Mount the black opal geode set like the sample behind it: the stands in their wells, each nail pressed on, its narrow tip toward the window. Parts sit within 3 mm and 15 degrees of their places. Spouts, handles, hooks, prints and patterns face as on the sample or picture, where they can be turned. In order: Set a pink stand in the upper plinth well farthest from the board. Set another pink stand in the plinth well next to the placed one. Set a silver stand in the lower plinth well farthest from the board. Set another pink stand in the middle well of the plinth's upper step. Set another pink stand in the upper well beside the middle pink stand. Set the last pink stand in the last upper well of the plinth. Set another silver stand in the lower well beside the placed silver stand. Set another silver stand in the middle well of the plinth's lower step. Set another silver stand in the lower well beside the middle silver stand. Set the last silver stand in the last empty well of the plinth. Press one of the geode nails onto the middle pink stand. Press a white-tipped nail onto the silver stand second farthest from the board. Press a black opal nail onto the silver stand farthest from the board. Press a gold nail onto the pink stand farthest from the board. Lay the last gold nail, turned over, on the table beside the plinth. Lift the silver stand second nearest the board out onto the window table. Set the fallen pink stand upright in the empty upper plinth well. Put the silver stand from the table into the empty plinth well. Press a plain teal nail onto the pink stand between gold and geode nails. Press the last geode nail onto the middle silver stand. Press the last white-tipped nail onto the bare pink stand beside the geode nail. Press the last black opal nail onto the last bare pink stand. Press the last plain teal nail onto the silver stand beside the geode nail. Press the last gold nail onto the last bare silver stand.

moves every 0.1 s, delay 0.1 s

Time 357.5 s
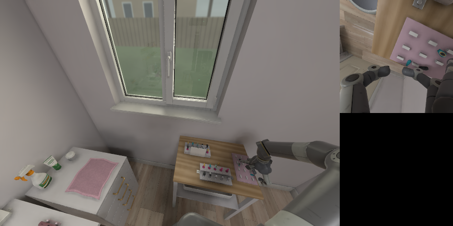C538 R649707335519597485490517598027t500473658i530625657m500524661r470625657e616569279

R491490501500506500500
R486494499500512500500
R482502499500516500500
R488506498500512500500
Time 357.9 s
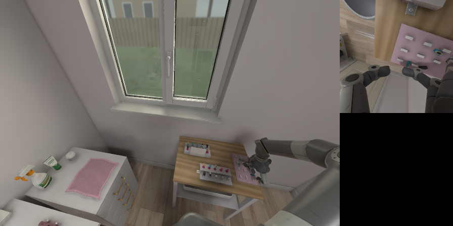C538 R642706335516597482509517598027t500473658i530625657m500524661r470625657e614568280

R496507498500505500500
R500505498
hold
hold
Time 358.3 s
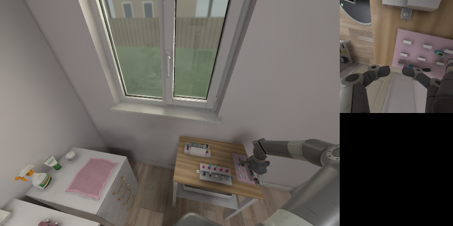C538 R642708334516597482511517598027t500473658i530625657m500524661r470625657e614569281

hold
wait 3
R500508499
R501516498
R501517499
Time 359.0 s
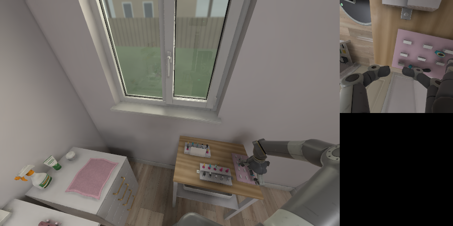C538 R642711334515597482511517598027t500473658i530625657m500524661r470625657e615571282

R501511500
R500507499
R500504499
R500502498
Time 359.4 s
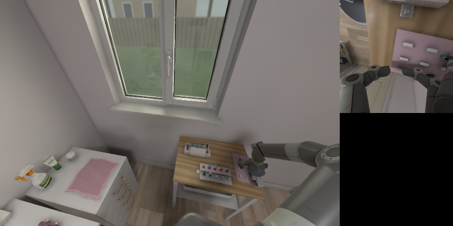C538 R643715334516597482511517598027t500473658i530626656m500524661r470625657e616573283

R501501497499500500500
R503501495499498500500
R507501495499495500500
R514501495499489500500i500497503e505502493
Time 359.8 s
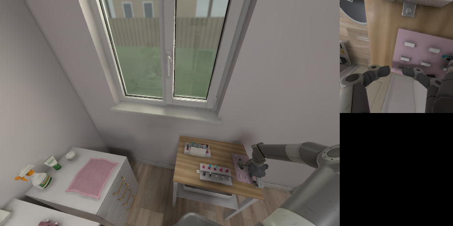C538 R644715332516597483507516598027t500473658i530627655m500524661r470625657e617572282

R520501497499483500500i500496504e507503491
R523501498499480499500i500495505e507503492
R522501499499481499500
R513501500499488500500i500494505
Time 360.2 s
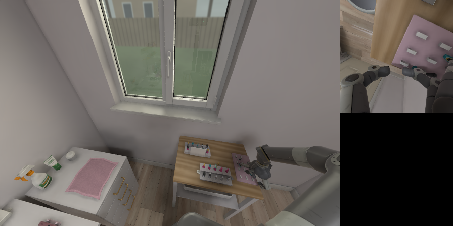C538 R653715331520597488480516597027t500473658i530627655m500524661r470625657e620574278

hold
R500501500499500499500
hold
hold
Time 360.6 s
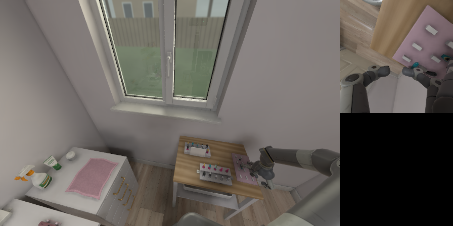C538 R655715331521597489476516596027t500473658i530625656m500524661r470625657e621574277

R500497499i500497503m500499499
R499492500t500502499m500496498r500499501
R497488502499502500500t500504498i500493506m500493497r500495505
R495485505500506500500t500504498i500492506m500493497r500490508
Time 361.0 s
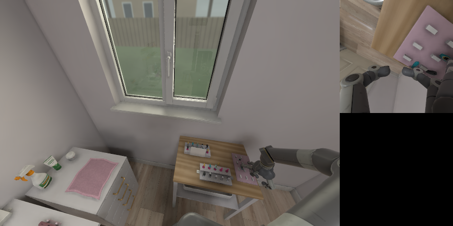C538 R654712331521597488477517596023t500474657i530622659m500521659r470624658e619572277

R494487510501517501500t500501500i500503498m500502501r500501499
R492491515502528503500t500499501
R492495518503536504500
R492498518504539503500e504512508
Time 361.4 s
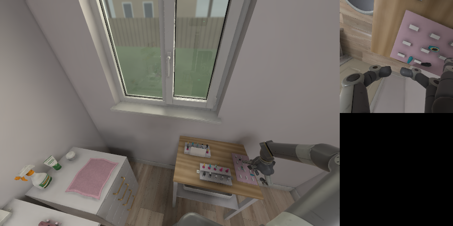C538 R651708336514598485507514599022t500476657i530624658m500521659r470623659e618572280

R491500518505540502500i500502498
R491500518505540502500
R491500518505539501500
R491500518505540500500
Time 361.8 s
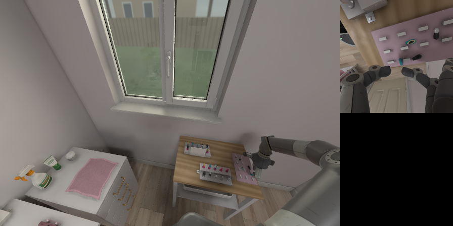C538 R647707344502599487563509577024t500475658i530623659m500523660r470624657e618575283

R491500518506540499500e498500504
R491500518506540498500e496498504
R490500517505540498500e492495508
R490502517504538497500e489495512
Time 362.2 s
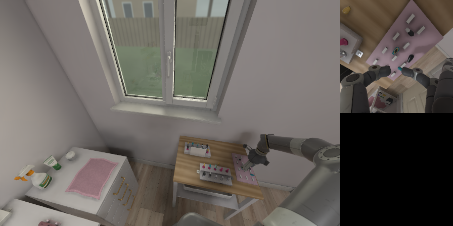C538 R643708353498600495596503527024t500475658i530623659m500523660r470624657e616574286

R492509515503532497500
R494516511502525497500
R497515506502514498500
R499510502
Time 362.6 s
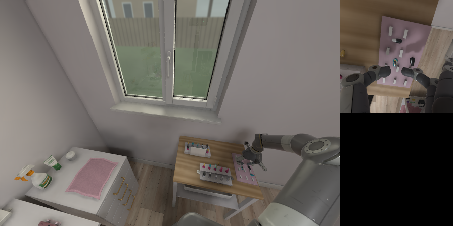C538 R640713358502600499598498482024t500475658i530623659m500523660r470624657e613576292

R501504499
R500501500
hold
hold
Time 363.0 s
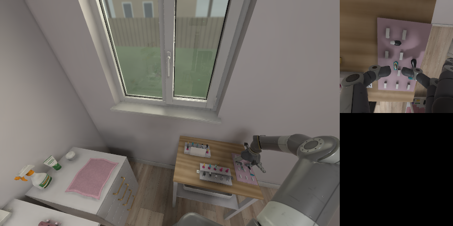C538 R640714358502600500598498482024t500475658i530623659m500523660r470624657e613576292

hold
hold
hold
R501507499t500505500i500502498m500495500
R501514498
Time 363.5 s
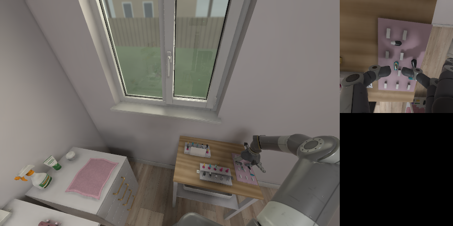C538 R640716358502600500598498482021t500477658i530623659m500521660r470624657e613577293

R501517499
R500514499t500504500m500495500
R500509500m500495500
R500505500t500503500
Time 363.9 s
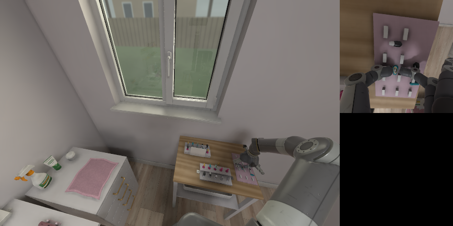C538 R640721358502600500598498482011t500481657i530622659m500515660r470624657e614581295

R500502500t500503500m500495500
Rt500503500m500495500
Rt500504500
Rm500495500
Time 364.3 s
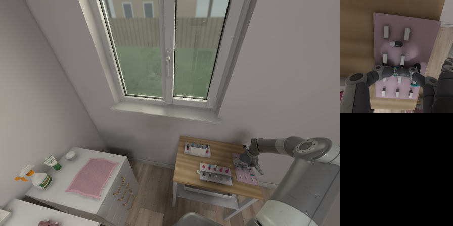C538 R640721358502600500598498482005t500483658i530622659m500511660r470624657e614581295

Rt500501500m500498499
R501501499t500502498i500500499m500495497r500497502
R500499499t500503498i500499501m500494497r500496504
R500496499i500498501r500494505
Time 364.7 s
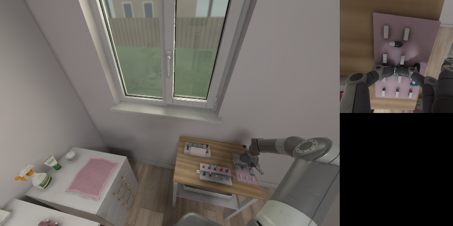C538 R640721358502600500598498482005t500482658i530619662m500510660r470622660e614580294

R500488500r500493505
R500478500i500499500r500496503
R498463500500496500500i500496503r500496503e495478486
R495453498500491500500e493473481
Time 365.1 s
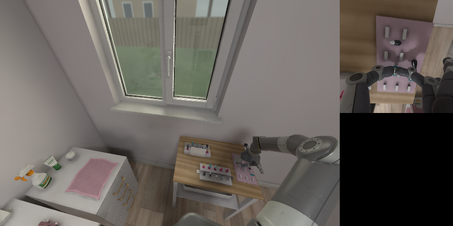C538 R640711358502600500599498484005t500482658i530618662m500510660r470616664e612574291

R488462495499479500500
R481478494499468501500
R477491492499461501500
R476497491500457500500
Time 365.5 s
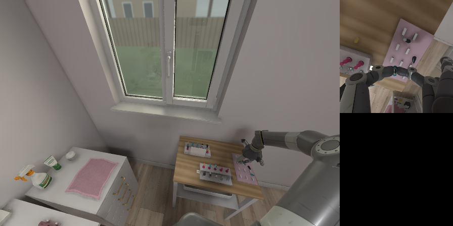C538 R633700355502600500596498527005t500482658i530615665m500510660r470614665e610565284

R475500491500456500500e504495487
R475500491499457501500
R476501491499458501500
R476500491500457501500
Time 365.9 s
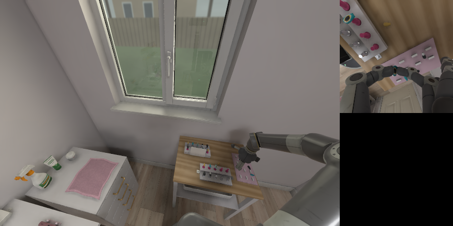C538 R622700351501600501559498581005t500482658i530615665m500510660r470614665e610563279

R475500491500457501500e504498490
R476500491500457500500e504499490
R476500491500457500500e503500492
R475500492500457500500e503500493
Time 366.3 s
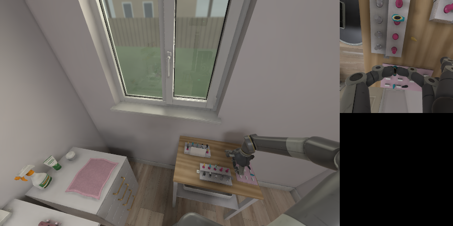C538 R609700347500600502487498599005t500482658i530615665m500510660r470614665e612562275

R475500491499457500500
R476500491499457501500
R476500492500457501500
R476500491500457500500e503501496
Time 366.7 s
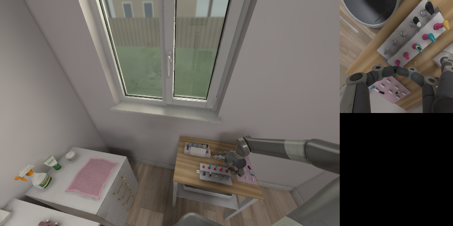C538 R600700344499600501435498576005t500482658i530615665m500510660r470614665e613562273

R475500491500457500500e503502497
R475500492500457500500e502502499
R476500492500457500500e501501500
R476501491500458501500e501502501
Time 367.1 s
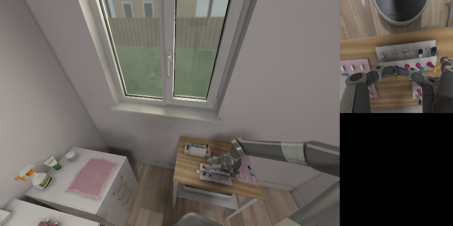C538 R589700340499600501402499519005t500482658i530615665m500510660r470614665e613562272

R477504492499462501500e502504504
R481507494500467500500e502506507
R489509496500480500500
R496509498500493500500
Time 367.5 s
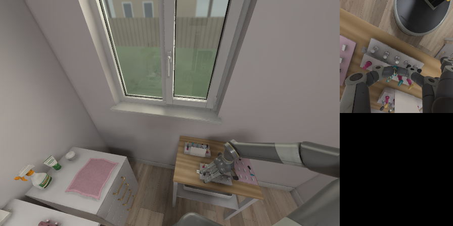C538 R581702337498600500404498472005t500482658i530615665m500510660r470614665e614564274

R499505499500499500500
hold
hold
R500500500
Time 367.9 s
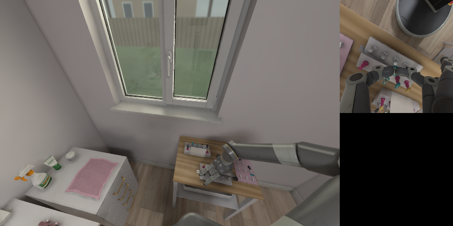C538 R581704337498600499404498471005t500482658i530615665m500510660r470614665e614565275

hold
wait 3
R499510499t500504498m500495498
R499519498
R499519499r500501499
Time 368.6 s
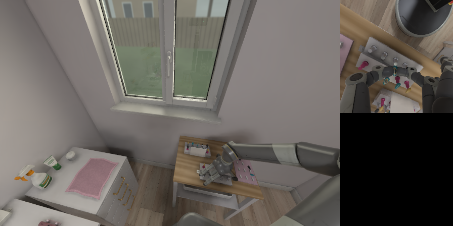C538 R581708336498600499404498471005t500482658i530615665m500510660r470614665e615567278

R500514500i500501499
R500512499
R500512499
R500515499
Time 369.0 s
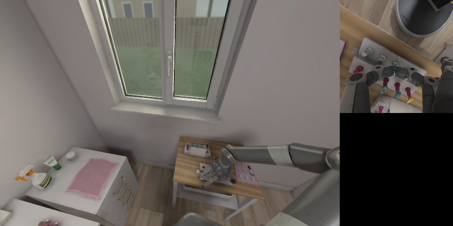C538 R581712337499600500404499471005t500482656i530615664m500511659r470615664e616569281

R500516499
R499516499
R499513499
R499505499499502501500e505506499
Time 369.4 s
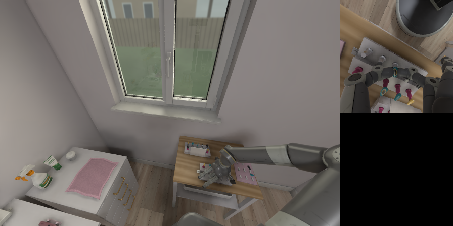C538 R581713337499600500404499471006t500482654i530616664m500512656r470615664e615570282

R499498499499506501500
R499497500499518503500
R499497500499530504500
R499499501500532504500
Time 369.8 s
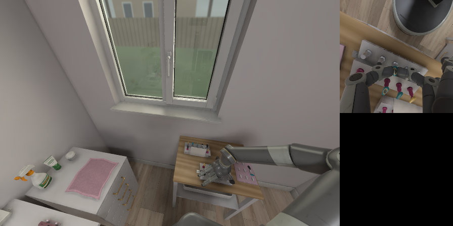C538 R580711337496600500400496497005t500482658i530616664m500510660r470615664e616569279

R500500501500528503500
R500501500500516502500m500494496e503502497
R500501500500505500500
hold
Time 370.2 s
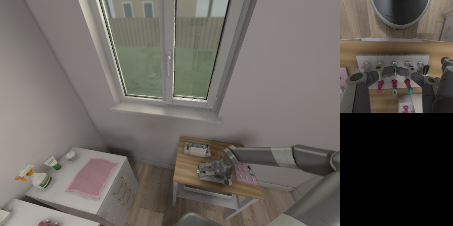C538 R580712337493600501403493524005t500482658i530616664m500510660r470615664e617569278

hold
R500501500
hold
hold
R500498500
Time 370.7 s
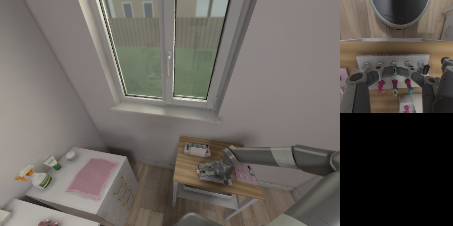C538 R580712337494600501403493523005t500483657i530616664m500511660r470615664e617569278

R500496500i500499501r500499501
R500496500i500498502r500498501
Ri500497503r500497502
Ri500496503r500496502
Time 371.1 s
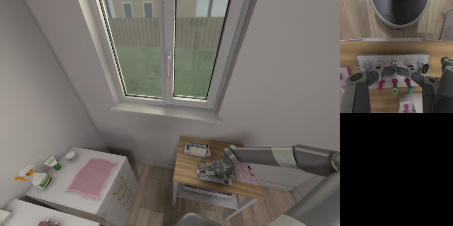C538 R580710337494600501403493523005t500482658i530615665m500511660r470613666e616568277

Rr500497503
Ri500499500r500496503
Ri500498501r500496503
Rt500503499i500498501m500495497r500497501
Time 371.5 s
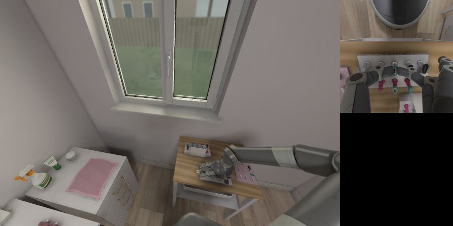C538 R580710337493600501403493523005t500482658i530611667m500511660r470609669e616568277

R500502500t500501500i500499501m500498499r500501499
R500504500t500499500i500501500m500501500r500504498
Rt500498500m500502500
Rt500496500m500504500
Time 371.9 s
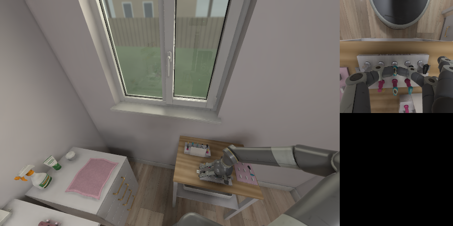C538 R580711337493600501403493523005t500482658i530611668m500511661r470611668e616569278

Rt500495500m500505500
Rt500493500i500506495m500509500r500506496
Rt500497500i500509493r500509493
Ri500510492r500509493
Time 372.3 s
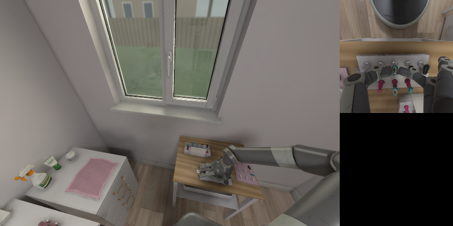C538 R580711337493600501403493523020t500476658i530616664m500519660r470616664e617569278

Ri500508493r500507494
R500499500t500499500m500502499r500505496
R500498500i500503497
R500495500m500501500r500503497
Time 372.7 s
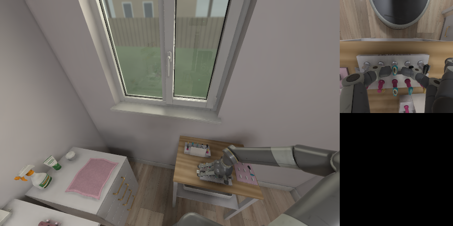C538 R580711337493600501403493523023t500476657i530623658m500522660r470623659e616569277

R502490501500501500500
R506486503500504500500
R516486509500511500500
R527489515500519500500
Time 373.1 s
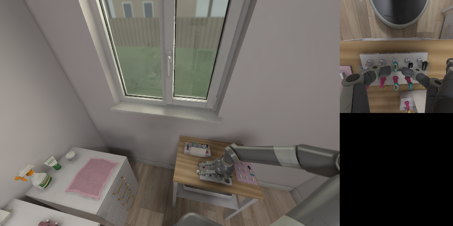C538 R584706339494600502405493531023t500475657i530624657m500522660r470625657e616566274

R534494520500524500500e505505497
R537499523499527499500e506508502
R539501523499528499500e505509506
R539500524500528499500e504509507
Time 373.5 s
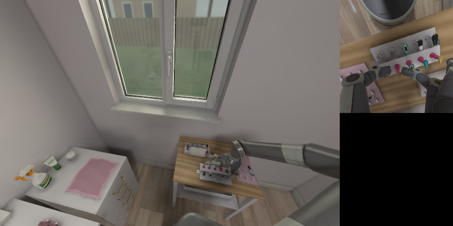C538 R597704347495600503421494561023t500475658i530624657m500522660r470625657e618569275

R538499523500528499500e503509509
R538500523499528499500e502510511
R539500524499528499500e502512512
R538500524499528499500e502513513
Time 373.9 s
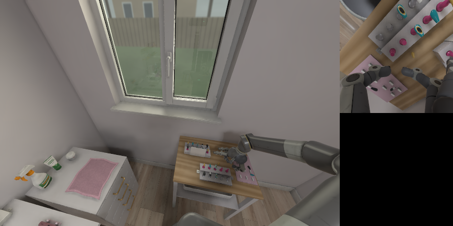C538 R617704359497600503459496591023t500475658i530624657m500522660r470625657e620574279

R539500523500528499500e502513514
R538501523500527499500e501514515
R538503523499527499500e501518517
R535507522499526499500e502522518
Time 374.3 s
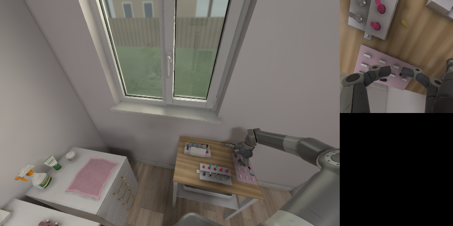C538 R634705369499600502501498600023t500475658i530624657m500522660r470625657e620581286

R527516517500519499500
R517524510500511499500
R507521504500505499500
R501512502
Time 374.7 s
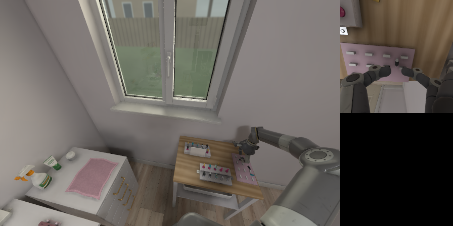C538 R642713374500600501522499598023t500475658i530624657m500522660r470625657e621591292

R500504500
hold
hold
hold
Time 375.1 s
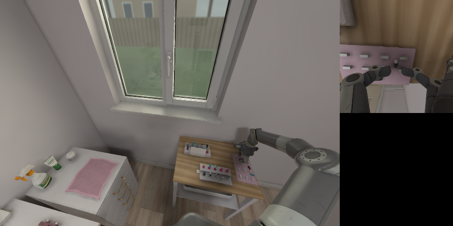C538 R642714374500600501522499598023t500475658i530624657m500522660r470625657e621592293

hold
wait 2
R500507499500502500500t500505500m500495500
R501515499500504500500
R501517500t500505500m500495500
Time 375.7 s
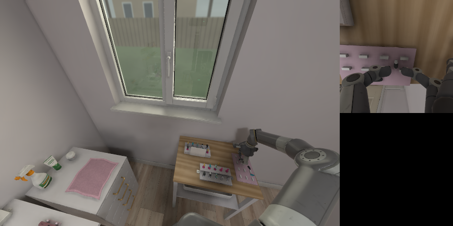C538 R642717374500600501525499597018t500478658i530624657m500519660r470625657e622593293

R500514500t500504500m500495500
R500508500m500495500
R500504500t500503500m500495500
R500502500t500503500m500495500
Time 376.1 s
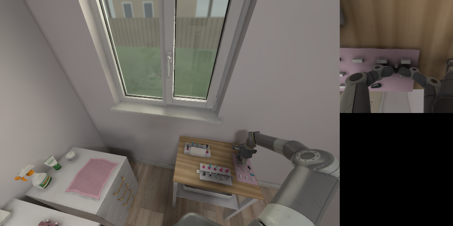C538 R643721374500600501525499597008t500482658i530624657m500513660r470625657e622596295

Rt500504500m500495500
Rt500504500m500495500
Rt500504500m500495500
R500502500t500501499m500497498r500499501
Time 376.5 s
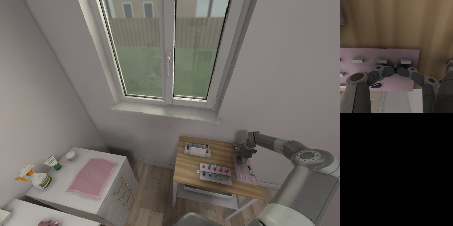C538 R643721374501600501525498597004t500483658i530624657m500511661r470625657e622596295

R500502500t500502498i500496504m500495496r500495504
R500500500t500504498i500495505m500493496r500493506
R500496500i500493506m500494497r500493506
R500488500i500497503r500494505
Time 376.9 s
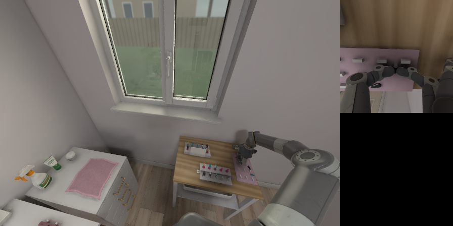C538 R642721374500600501525499597004t500483658i530620661m500511660r470619662e622595294

R500477500
R498460499500501500500i500499501r500497502e496476489
R494449497500503500500e494468485
R484453491500509500500i500499500
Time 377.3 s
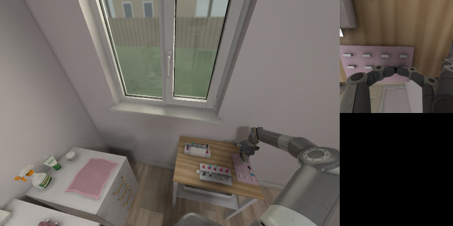C538 R641705373501600502527498596004t500484658i530618663m500511661r470614665e620585290

R472467486500516501500
R462484481500522501500
R455495477499526501500
R452500475499527500500
